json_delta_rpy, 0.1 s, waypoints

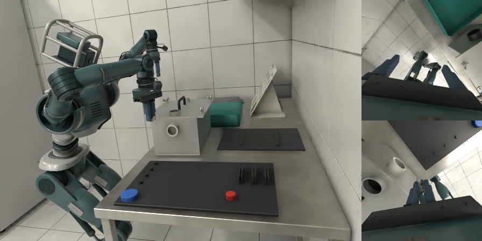R 415 -197 191, 0 0 -100, -53 -85 0, 13. L 327 330 303, 0 0 -100, 49 -87 0, 110. Base. Camera 702 -1213 464, -16 95 -27, 99 14 -10

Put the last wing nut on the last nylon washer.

{"right": {"position": {"x": -4.2, "y": 12.3, "z": 4.1}, "rotation": {"roll": 0.1, "pitch": -0.1, "yaw": 13.8}, "grip": 0.00}, "left": {"position": {"x": 0.1, "y": -0.8, "z": -0.8}, "rotation": {"roll": 0.1, "pitch": 0.3, "yaw": -0.3}}, "base": {"forward": 0.1, "left": 0.2, "turn_left": 0.0}}
